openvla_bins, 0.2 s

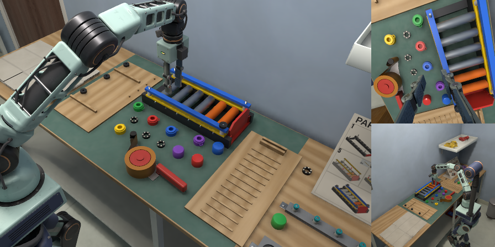R -44 -140 1150, -2 72 70, 64 -53 56, 40. Base. Camera 924, 2 -71 -70

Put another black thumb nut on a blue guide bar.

94 116 139 129 104 102 74 128 128 128
